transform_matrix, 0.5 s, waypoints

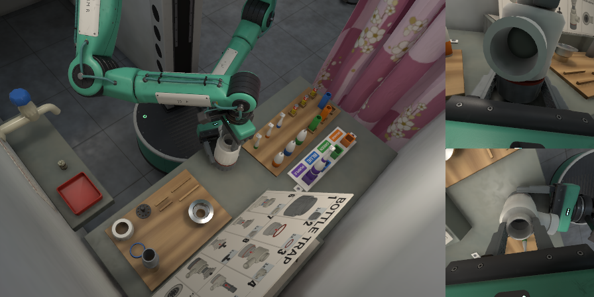R 541 -175 928, 0 -1 -100, -100 2 0, 41. L 537 -175 820, 97 -22 -8, -22 -98 1, 71. Base. Camera 887 -514 1696, -37 34 -86, 52 85 11
right matrix: -0.018 -1.000 -0.002 0.541 -1.000 0.018 -0.015 -0.175 0.015 0.002 -1.000 0.928; gripper: 0.041
left matrix: 0.084 -0.217 0.973 0.537 -0.013 -0.976 -0.217 -0.175 0.996 0.006 -0.085 0.820; gripper: 0.071
base: 0.000 0.000 0.000

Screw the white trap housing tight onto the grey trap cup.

right matrix: -0.101 -0.995 -0.003 0.541 -0.995 0.101 -0.014 -0.174 0.015 0.001 -1.000 0.928; gripper: 0.056
left matrix: 0.083 -0.219 0.972 0.537 -0.014 -0.976 -0.218 -0.175 0.996 0.005 -0.084 0.820; gripper: 0.065
